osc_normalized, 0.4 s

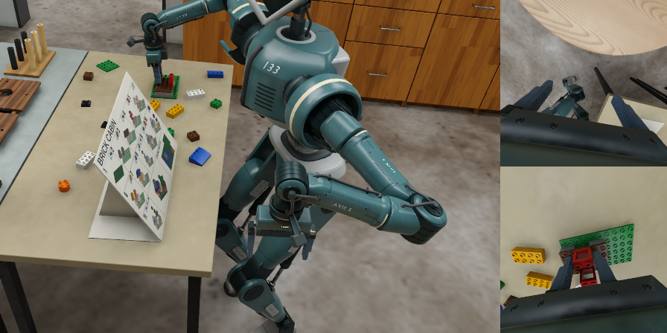R 226 -577 822, -11 5 -99, -38 -92 0, 39. L 249 419 958, -1 0 -100, 92 -40 -1, 110. Base. Camera 673 1015 1802, -37 -67 -64, -91 41 10

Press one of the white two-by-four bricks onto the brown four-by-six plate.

[0.025, 0.061, 0.416, -0.010, -0.007, 0.044, 0.24, 0.000, 0.000, 0.000, 0.000, 0.000, 0.000, -1.00, 0.000, 0.000, 0.000]
